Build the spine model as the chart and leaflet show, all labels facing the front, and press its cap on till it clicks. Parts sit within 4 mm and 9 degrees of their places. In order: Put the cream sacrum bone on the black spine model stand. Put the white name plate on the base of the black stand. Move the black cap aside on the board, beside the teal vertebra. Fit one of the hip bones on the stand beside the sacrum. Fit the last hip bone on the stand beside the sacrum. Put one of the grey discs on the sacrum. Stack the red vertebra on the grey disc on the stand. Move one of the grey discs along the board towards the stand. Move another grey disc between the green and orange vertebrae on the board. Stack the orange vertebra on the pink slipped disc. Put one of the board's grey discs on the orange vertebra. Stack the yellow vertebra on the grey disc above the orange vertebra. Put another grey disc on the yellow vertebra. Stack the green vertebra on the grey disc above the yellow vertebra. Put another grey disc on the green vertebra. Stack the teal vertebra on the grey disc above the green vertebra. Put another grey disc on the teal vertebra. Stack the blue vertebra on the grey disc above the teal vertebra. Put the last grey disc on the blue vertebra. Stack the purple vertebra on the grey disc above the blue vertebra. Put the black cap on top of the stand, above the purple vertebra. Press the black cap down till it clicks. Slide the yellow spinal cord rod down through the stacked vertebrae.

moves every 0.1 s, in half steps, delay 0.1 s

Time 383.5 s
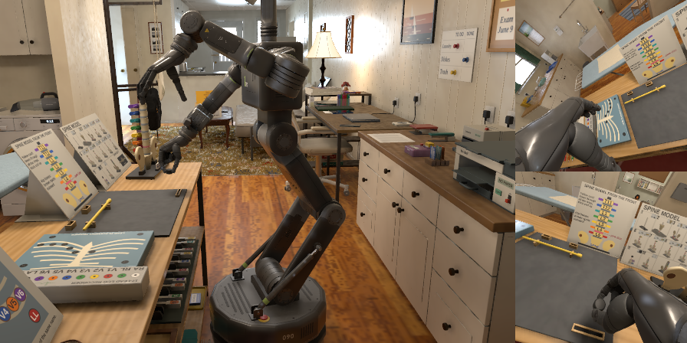C517 R411605643496594466401500512008t514530624i515561625m507544563r490541557l478541552e430572731 L430534558502600496596499528096t515512623i521394624m504394625r487393622l472396602e516521534

R458418583500518500500e484464579
R456418584501518502500t505532486r500502499l500501499e487462580
R456418584503520501500e490458577
R456418584502520499500e494454575
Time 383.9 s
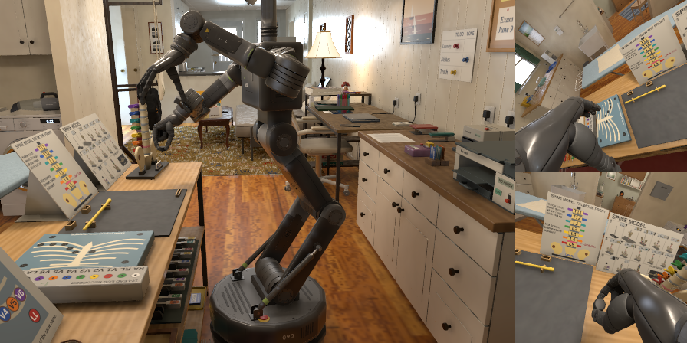C517 R402587661491594467403499525008t515530624i515561625m507545563r490543556l478542551e426565743 L430534558502600496596499528096t515512623i521394624m504394625r487393622l472396602e516521534

R456416584502520499500e495452577
R456418584502520499500e499450576
R456418584500520500500e504448575
R456418584500520500500e505438581
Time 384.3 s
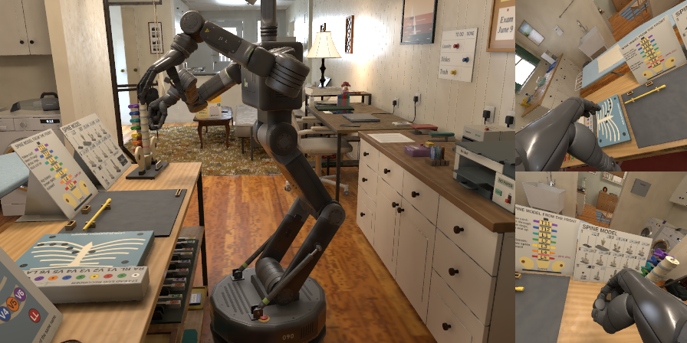C517 R393569680486594468408500539008t515530624i515561625m507545563r490543556l478542551e423555755 L430534558502600496596499528096t515512623i521394624m504394625r487393622l472396602e516521534

R456418584502520499500e505410591
R454422585500520500500e517400598
R452428589500520500500e534404601
R451440595500518500500e552424600
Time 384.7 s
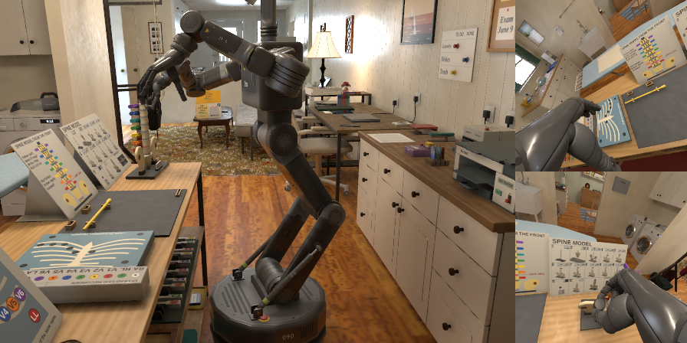C517 R382550702481594471416499554008t515530624i515561625m507545563r490543556l478542551e423537769 L430534558502600496596499528096t515512623i521394624m504394625r487393622l472396602e516521534

R449452599500516500500e565442594 L498502497
R452474592500514500500
R459492577500510500500
R468502556500508500500
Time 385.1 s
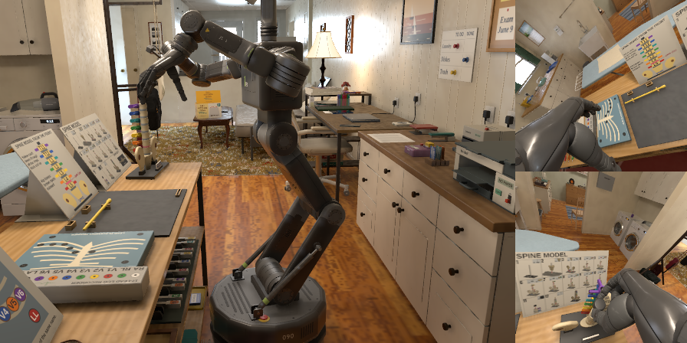C517 R373545722479594473421500561008t515530624i515561625m507545563r490543556l478542551e431529781 L430534558502600496596499528096t515512623i521394624m504394625r487393622l472396602e516521534

R476502536
R485502517501504502500
R492504506
hold
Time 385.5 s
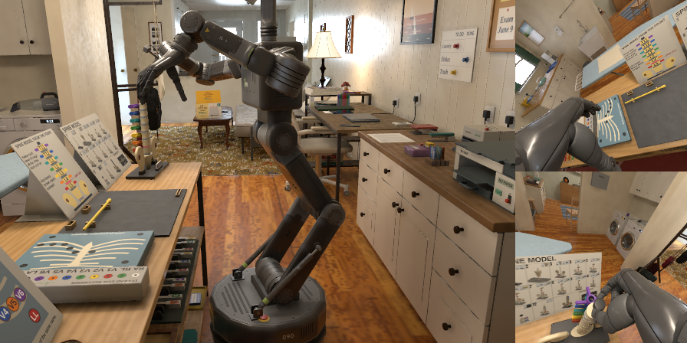C517 R371545725478594473422499563008t515530624i515561625m507545563r490543556l478542551e434528784 L430534557502600496596499528096t515512623i521394624m504394625r487393622l472396602e517521534

hold
R496502498
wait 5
R497502495
hold
hold
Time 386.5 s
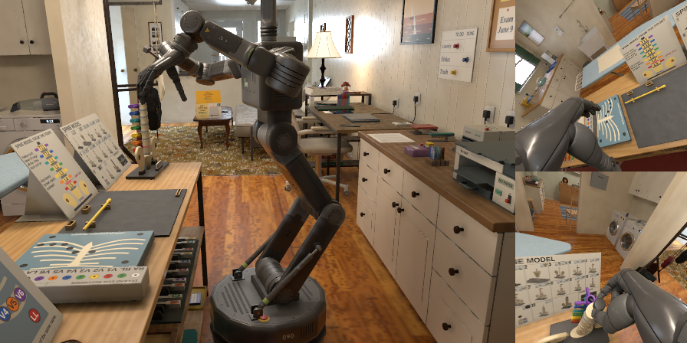C517 R371545726477594474422499563008t515530624i515561625m507545563r490543556l478542551e434528784 L430534558502600496596499528096t515512623i521394624m504394625r487393622l472396602e516521534

hold
R494508495
R493514493499498498500
R493514493
R494510495
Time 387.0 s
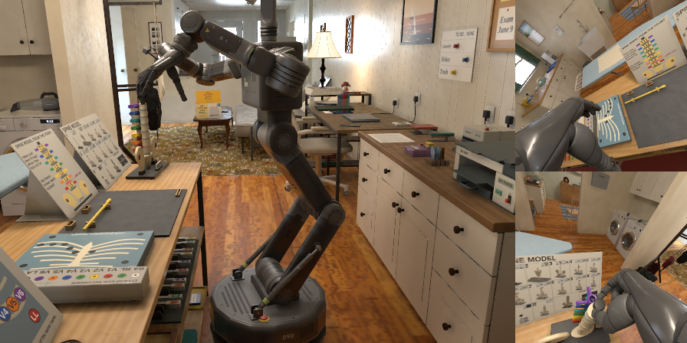C517 R371547725478594473422500562008t515530624i515561625m507545563r490543556l478542551e434529783 L430534558502600496596499528096t515512623i521394624m504394625r487393622l472396602e516521534

R494512495
R497514495
R498514497
R498512497t506532486
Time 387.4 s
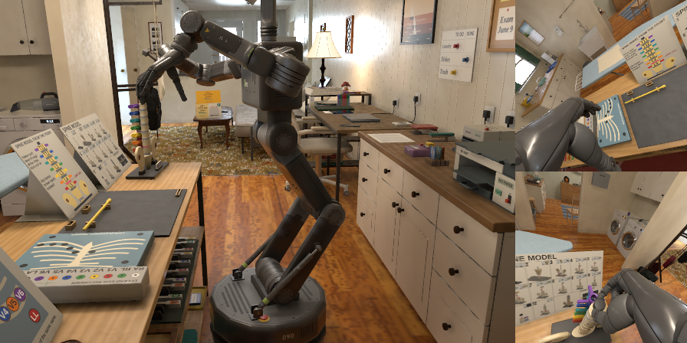C517 R370549725478594473422500562008t515530624i515561625m507545563r490543556l478542551e435530784 L430534558502600496596499528096t515512623i521394624m504394625r487393622l472396602e516521534

hold
hold
R495508496
R495512496
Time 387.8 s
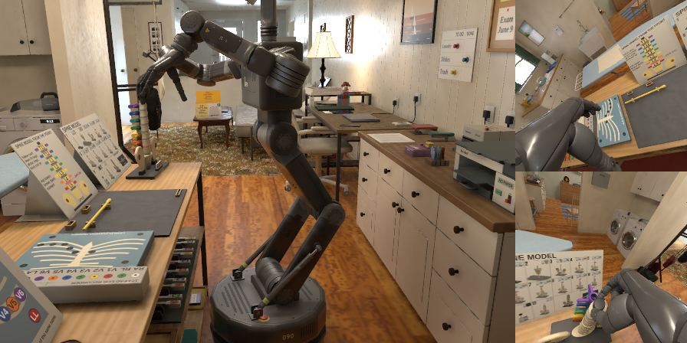C517 R370550725478594473422500562008t517530624i515561625m507545563r490543556l478542551e435530784 L430534558502600496596499528096t515512623i521394624m504394625r487393622l472396602e516521534

R498516497
R498518497
R498520497t500530487
R498520497
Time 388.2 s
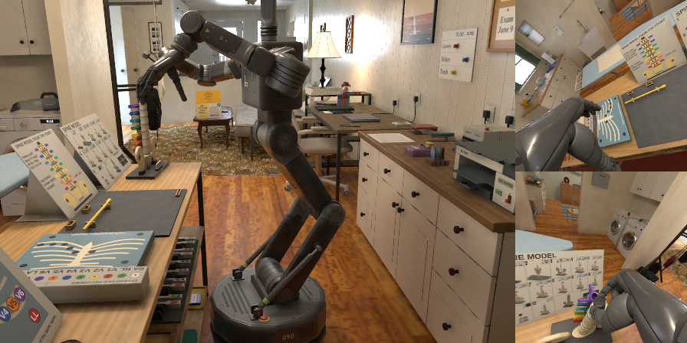C517 R370553725478594473422500562000t521542620i517551621m507545563r490543556l478542551e435530784 L430534557502600496596499529096t515512623i521394624m504394625r487393622l472396602e516521534

R499516498t499522490i505479489
R498512497i504479489
R498508497t494491504i498509504m499499512r500497510l501497509
Rt494496504i498511504
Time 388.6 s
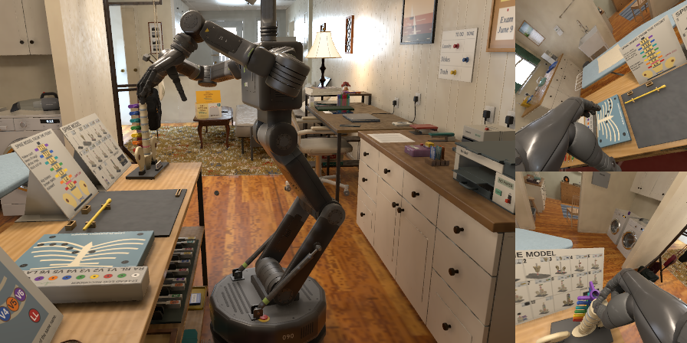C517 R370554725478594473422500562000t520542621i517551622m507544565r490542557l478541552e436531784 L430534558502600496596499528096t515512623i521394624m504394625r487393622l472396602e517520534

Rt495498503
Rt497501502
Rt497502501
Rt497504498i500497499
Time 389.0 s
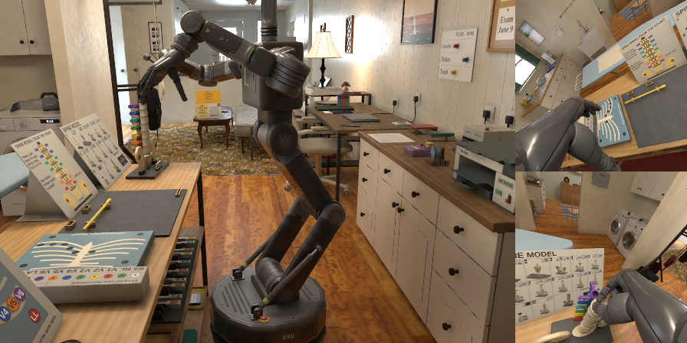C517 R371553725478594473422500562000t518542624i516558625m506544574r490540566l479539560e436531784 L431534557502600496596499528096t515512623i521394624m504394625r487393622l472396602e516521534

Rt499517492i503482493m500500497r500500498l500501498
Rt501529485i506471486r500500497l501500497
Rt502530484i506472485m500500497
Rm500500497r500500497l501501497
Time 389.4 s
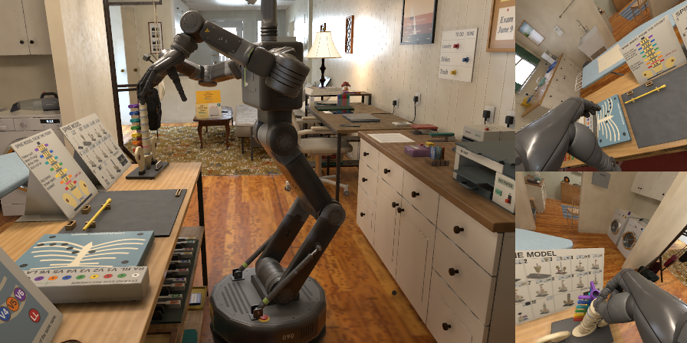C517 R370554725478594473422500562000t521547622i517552623m506544571r490540563l479539557e436531784 L430534557502600496596499528096t515512623i521394624m504394625r487393622l472396602e516521534

Rt499527485m500500497r500500497l501500497
Rt493496502i499505502m500500503r500500503l500500503
Rt494508496i501493497m500499502r500500503l500500502
Rt497521489i504481491m500500499r500501500l500501500
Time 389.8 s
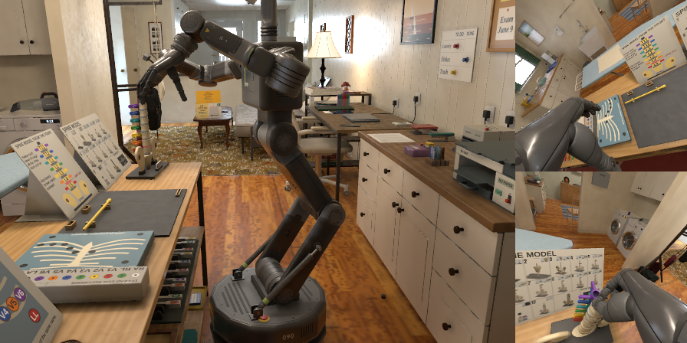C517 R370553725478594473422500562000t521544624i517554624m506544572r490540564l479539558e436531784 L430534557502600496596499528096t515512623i521394624m504394625r487393622l472396602e516521534

Rt495503499i500501500m500500502r500500502l500500501
Rt495500500i500502501m500500502r500500502
R498510497502502499500t494493501i499507501m500500502r500500502
Rt495485501i499511502m500500501r500500501l500500501
Rt495482501i498513502
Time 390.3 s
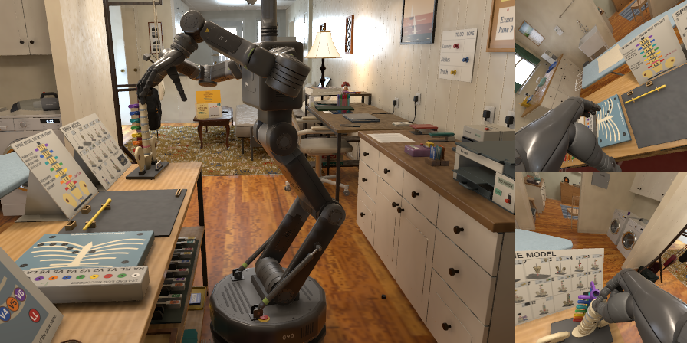C517 R370553725477594473422499563000t519543623i517555624m506544573r490540565l479539559e436531784 L430534557502600496596499528096t515512623i521394624m504394625r487393622l472396602e516521534

R497508495501500497500t495481501i498513502
Rt495484501i498512501
R497506495t496487501i498511501
R496498498t500499500i499511501
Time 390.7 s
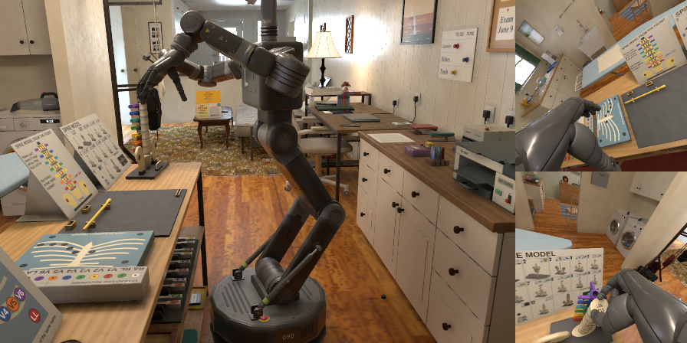C517 R371553725478594473422500563018t514522624i515565625m506544574r490540566l479539559e435531784 L430534558502600496596499528096t515512623i521394624m504394625r487393622l472396602e516521534

R496480505t501503500
R497454514t501505500i500499500
R504440531t501503500i500495500
R508444550i500494500
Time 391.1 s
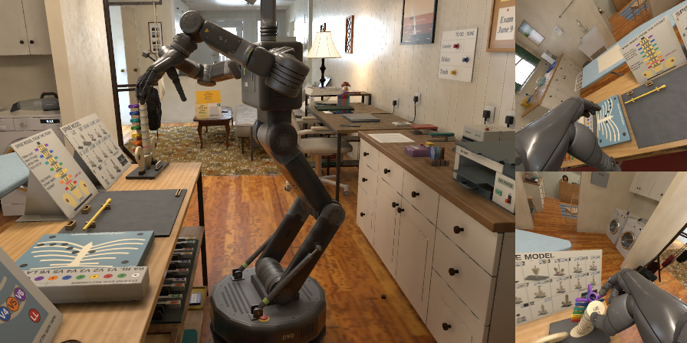C517 R371547727478594473422500563018t514525624i515572626m506544574r490540566l479539559e436528785 L430534558502600496596499528096t515512623i521394624m504394625r487393622l472396602e516521534

R508456553
R504468541
R500482524
R497492509
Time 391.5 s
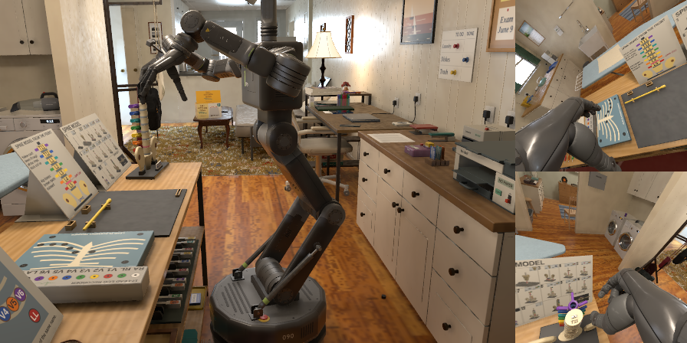C517 R373538738478594473422500563015t515526624i515568626m506543574r490540566l479539559e442523791 L431534558502600496596499529096t515512623i521394624m504394625r487393622l472396602e516521534

hold
hold
hold
hold
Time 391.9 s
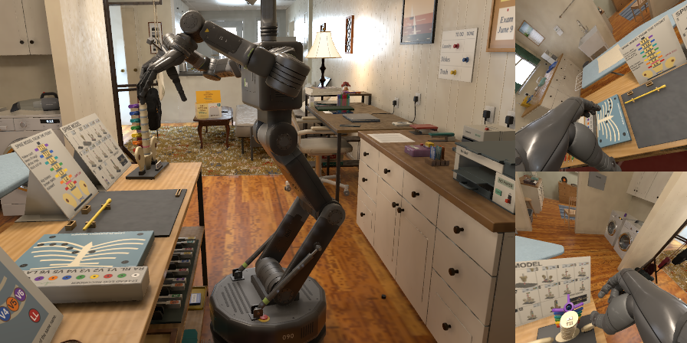C517 R373537739478594473422500563015t515526624i515568626m506543574r490540566l479539559e443523791 L430534557502600496596499528096t515512623i521394624m504394625r487393622l472396602e516521534

R496504505502500499500
R493506515501502497500
R490508538500506493500
R486512564502508489500
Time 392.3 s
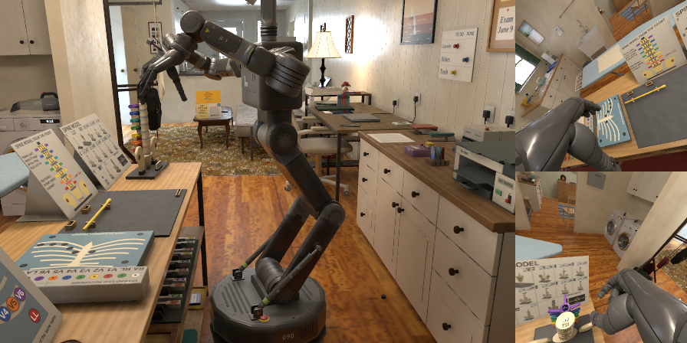C517 R372538745481595474424502565015t515526624i515568626m506543574r490540566l479539559e445522793 L430534557502600496596499528096t515512623i521394624m504394625r487393622l472396602e516521534

R482516593501512484500
R481520613501516480500
R479520624500520476500
R479520624499520474500
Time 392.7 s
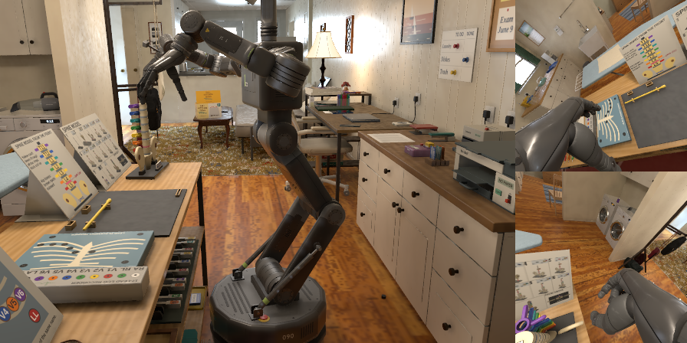C517 R369542770493597476434514573015t515526624i515568626m506543574r490540566l479539559e451519796 L430534558502600496596499528096t515512623i521394624m504394625r487393622l472396602e516521534

R479522624499520474500
R479520624498520477500
R478520622498520477500
R477520621497520478500e480500489
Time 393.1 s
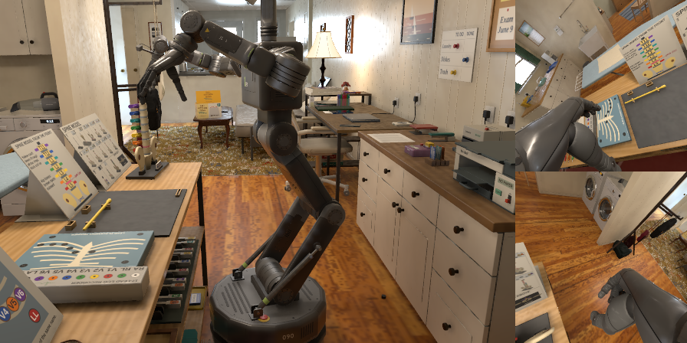C517 R366546794505596473446525581015t515526624i515568626m506543574r490540566l479539559e448520794 L430534558502600496596499528096t515512623i521394624m504394625r487393622l472396602e517521534

R480522609498516480500e473494485
R485518591499512484500
R490514563500508490500
R492508537501506494500
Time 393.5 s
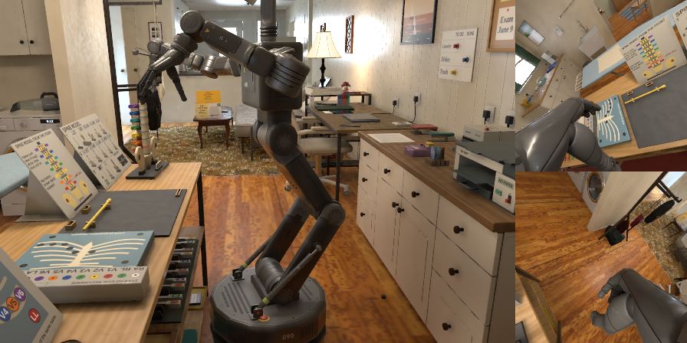C517 R364549814514594469458534584015t515526624i515568626m506543574r490540566l479539559e439519789 L430534558502600496596499528096t515512623i521394624m504394625r487393622l472396602e517521534

R494504519
R495504506
R497502499502500499500
hold
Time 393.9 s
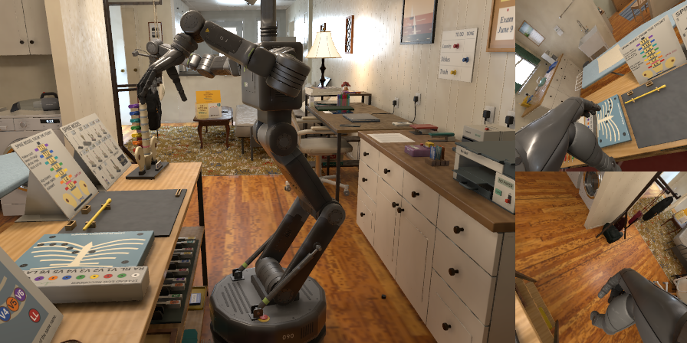C517 R364550817515594469459534585015t515526624i515568626m506543574r490540566l479539559e437519787 L430534557502600496596499529096t515512623i521394624m504394625r487393622l472396602e517521534

hold
hold
R505504497
R514504500502502499500
R538506505501506497500
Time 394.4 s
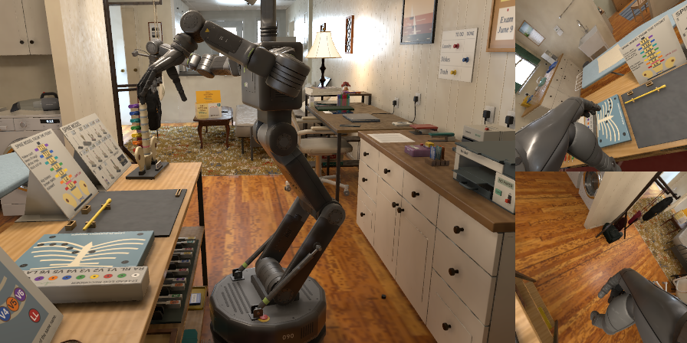C517 R364550817515594470460534585015t515526624i515568626m506543574r490540566l479539559e439519789 L430534557502600496596499529096t515512623i521394624m504394625r487393622l472396602e517521534

R565510509501510494500
R593514515503514491500
R613516519504516488500
R621516520504520488500
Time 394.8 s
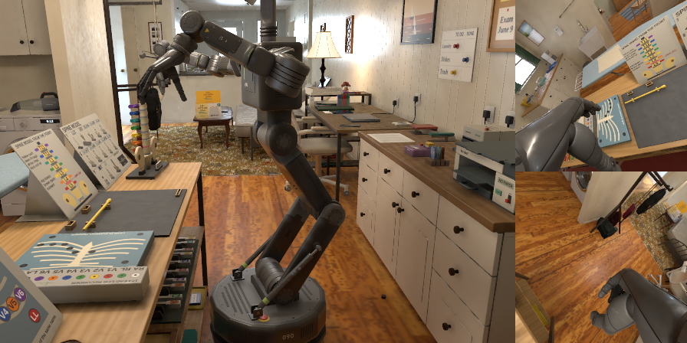C517 R384553821518594471470533589015t515526624i515568626m506543574r490540566l479539559e457515799 L430534558502600496596499528096t515512623i521394624m504394625r487393622l472396602e517521534

R620516519503522486500
R622518518501522484500e612430517
R620518519500522486500e601442508
R622520522499522484500
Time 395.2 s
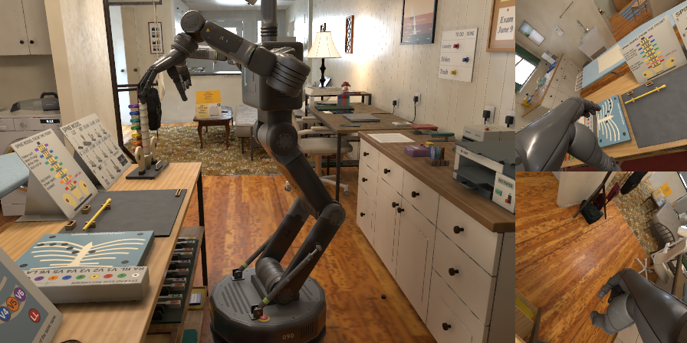C517 R407556825521593470486533593015t515526624i515568626m506543574r490540566l479539559e479502803 L431534557502600496596499529096t515512623i521394624m504394625r487393622l472396602e516521534

R622520522499522484500
R620518522500520486500
R619516520500520486500
R603516516499516488500
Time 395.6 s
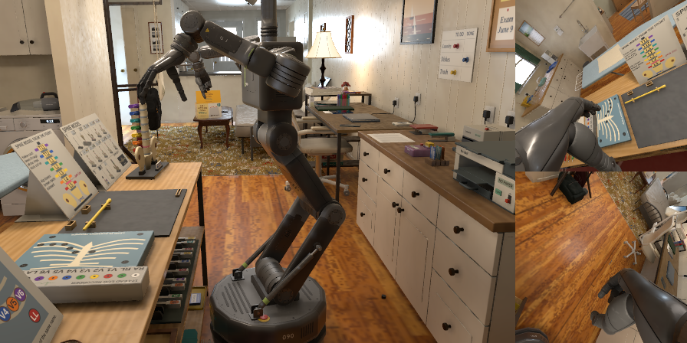C517 R434560831526591466504534594015t515526624i515568626m506543574r490540566l479539559e496492801 L430534558502600496596499529096t515512623i521394624m504394625r487393622l472396602e516521534

R584514512498512490500
R559510508498508494500
R538506505499506496500
R518504502
